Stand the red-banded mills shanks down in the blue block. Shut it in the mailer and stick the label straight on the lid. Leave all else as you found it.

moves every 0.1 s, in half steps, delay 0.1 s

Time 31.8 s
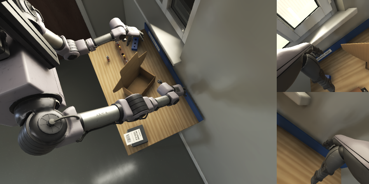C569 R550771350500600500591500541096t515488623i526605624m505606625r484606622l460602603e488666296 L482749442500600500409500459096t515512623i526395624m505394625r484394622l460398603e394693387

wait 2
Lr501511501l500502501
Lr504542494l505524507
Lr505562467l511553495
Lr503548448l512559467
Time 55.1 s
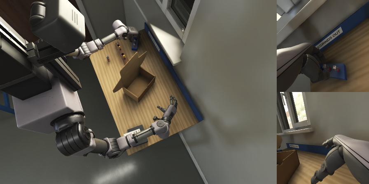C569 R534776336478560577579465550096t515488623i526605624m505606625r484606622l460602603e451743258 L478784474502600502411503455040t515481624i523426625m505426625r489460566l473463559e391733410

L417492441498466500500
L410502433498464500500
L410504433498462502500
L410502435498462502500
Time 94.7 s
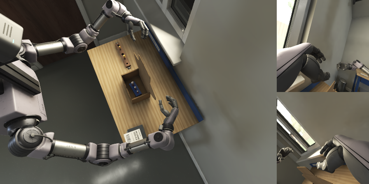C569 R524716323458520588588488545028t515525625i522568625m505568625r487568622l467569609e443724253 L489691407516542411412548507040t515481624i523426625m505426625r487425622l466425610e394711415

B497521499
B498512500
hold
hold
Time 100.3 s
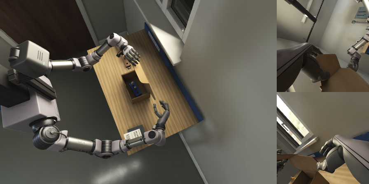C569 R520759327458520589589488545028t515525625i522568625m505568625r487568622l467569609e440766258 L485737390571524434519584550040t516480624i523424626m505426625r487425622l466425610e387768408

L492522494521502453500t496501500
L494522496521500453500
L494524498521500453500t497501500i500504499
L496524498521500453500
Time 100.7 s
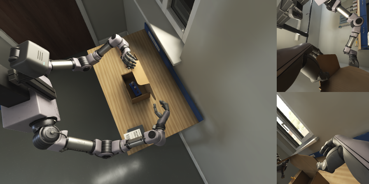C569 R520759327458520589589488545028t515525625i522568625m505568625r487568622l467569609e440766258 L483741389577505436549561563040t514480624i523425626m505426625r487425622l466425610e387768409

L498526500523500451500t498501500
L500526500523500453500
L502522502522500457500t499501500
L502514502512502471500
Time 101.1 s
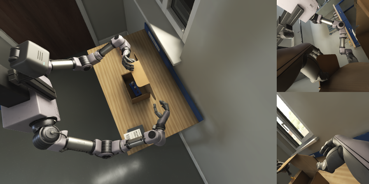C569 R520759327458520589589488545028t515525625i522568625m505568625r487568622l467569609e440766258 L483746388575488436565531570040t513481625i523426625m505426625r487425622l466425610e389765409

Lt500501500
Li500502500
hold
L500502500504500498500t501500500
L502508502509500485500
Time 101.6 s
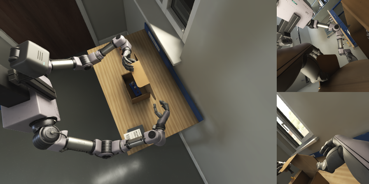C569 R520759327458520589589488545028t515525625i522568625m505568625r487568622l467569609e440766258 L483746388574485435567526570041t514481625i523426625m505426625r487425622l466425610e391764409

L504514502513500473500
L502514502511500475500
L502508500507500484500
L500502500502500496500
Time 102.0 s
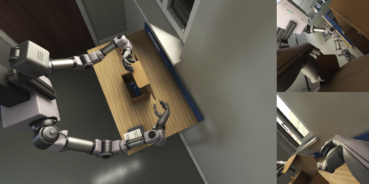C569 R521759327458520589589488545028t515525625i522568625m505568625r487568622l467569609e440766258 L483748389571478433569510571041t515481625i523426625m505426625r487425622l466425610e393762409

L498496500496500508500
L498492500491500521500
L498488500488500531500
L496482500484500539500
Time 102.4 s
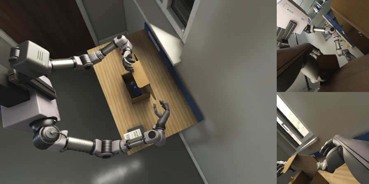C569 R520759327458520589589488545028t515525625i522568625m505568625r487568622l467569609e440766258 L483747389573481434569517571040t515481625i523426625m505426625r487425622l466425610e392763409

L496478498482500543500t500499500
L498478500481500545500
L502478502481500545500i500501500
L504480502481500547500
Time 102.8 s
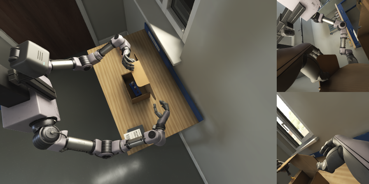C569 R520759327458520589589488545028t515525625i522568625m505568625r487568622l467569609e440766258 L483743388576498435557549566040t515481625i523427625m505426625r487425622l466425610e388767409

L504480502481498545500
L502484504481498545500
L502490504480500543500
L502492504480500543500i500500499
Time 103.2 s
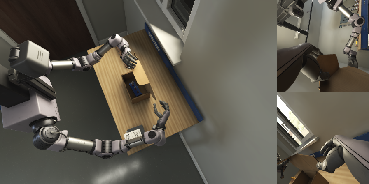C569 R520759327458520589589488545028t515525625i522568625m505568625r487568622l467569609e440766258 L484740389574516435535574558039t515481625i523427625m505426625r487425622l466425610e386768409

L502492506481500545500i500499500
L502496506481500545500
L501496510481500545500
L495496520482500541500
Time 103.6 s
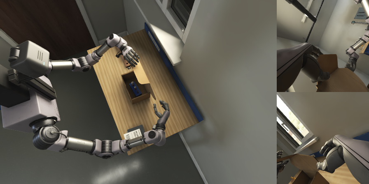C569 R520759327458520589589488545028t515525625i522568625m505568625r487568622l467569609e440766258 L484740390568529432511587547040t515481625i523426625m505426625r487425622l466425610e385769408

L488496537484500535500
L476498563489500527500
L467500582491500521500
L472500572489500523500
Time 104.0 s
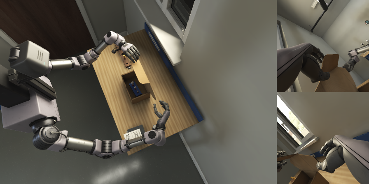C569 R521759327458520589589488545028t515525625i522568625m505568625r487568622l467569609e440766258 L480739400558538428485592537040t515481625i523426625m505426625r487425622l466425610e380768417

L481498553487500527500
L490498529491500523500
L493500516495500514500
L496500508496500506500
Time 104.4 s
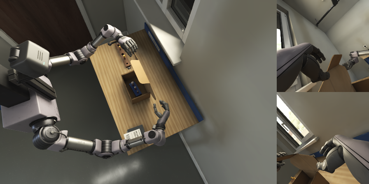C569 R521759327458520589589488545028t515525625i522568625m505568625r487568622l467569609e440766258 L476739410551542425469590530040t515481625i523426625m505426625r487425622l466425610e377766423

hold
hold
hold
hold
hold
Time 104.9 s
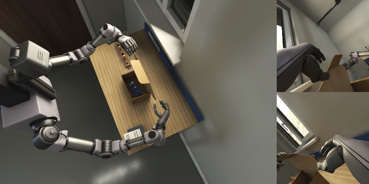C569 R520759327458520589589488545028t515525625i522568625m505568625r487568622l467569609e440766258 L476739411550542425468590529040t515481625i523426625m505426625r487425622l466425610e377765423

L500500498
hold
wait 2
L500500506498498504500t500496500i500503500m500504500r500504500l500502500
L499502512495498510500t500494500i500505500m500505500r500505500l501503500
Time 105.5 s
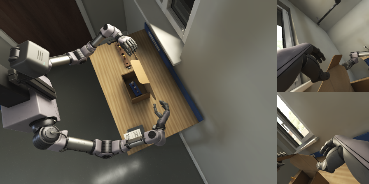C569 R520759327458520589589488545028t515525625i522568625m505568625r487568622l467569609e440766258 L476739411550542425467590529040t515481625i523426625m505426625r487425622l466425610e377766423

R500500502 L497506522487496519500i500505500m500505500r500505500l501503500
L496510532482494527500t501494499m500502500l501504500
R498500504 L492514542476494533500t502483496i499509498m500505499
L493514546472492536500t500501500i500501500m500501500
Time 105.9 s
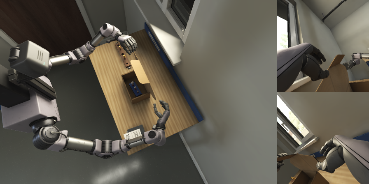C569 R521759328458520589589488545028t515525625i522568625m505568625r487568622l467569609e440767258 L475741417546542422452586518026t515473624i522431625m505431625r487431622l467430610e374765426

R498500504 L493516546472492538500t499505501
R498500504 L496518542472492540500
R498500506 L500520536472492540500m500499500
R498500506 L502524528472492540500
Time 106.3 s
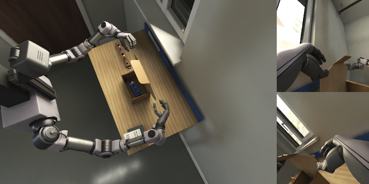C569 R520759329458520589589488545028t515525625i522568625m505568625r487568622l467569609e440767259 L473744426539537416428570498026t515474624i522432625m505432625r487431622l467431610e370765429

R496500506 L505528520472492538500
R496500504500498500500 L509532516472490540500
R498500504 L512536507472492540500
L516538499472492538500
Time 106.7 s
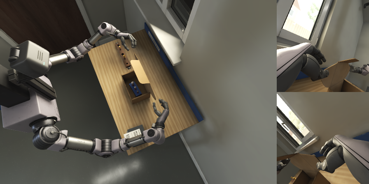C569 R519759330457520588588488545028t515525625i522568625m505568625r487568622l467569609e440767259 L475750430534529411412543480027t515474624i522432625m505432625r487431622l467431610e369766428

R500500502 L518536495476492533500
L516534493480494529500
R498502502 L512524493485496521500
L508514496491496513500
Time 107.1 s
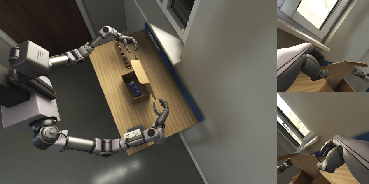C569 R519759330457520588588488546028t515525625i522568625m505568625r487568622l467569609e440767260 L478757429533522408406519471027t515474624i522432625m505432625r487431622l467431610e371768425

R500500502 L502506498496498506500
hold
L500500500
hold
